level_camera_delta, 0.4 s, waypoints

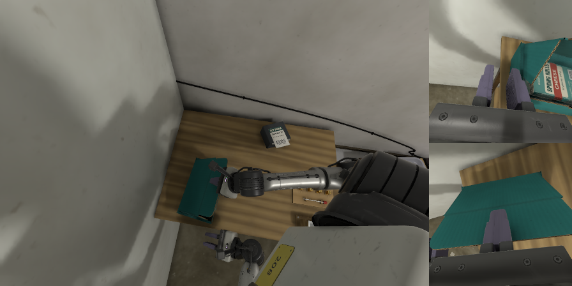R 4 708 153, -62 76 18, 28 1 96, 0. L -22 817 -44, -89 39 22, 21 -6 97, 22. Base. Head -49 66. Camera 979, 0 91 41, 100 0 0

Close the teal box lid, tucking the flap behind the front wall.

R503502501500500500501 L498500500500500498540 B500500500
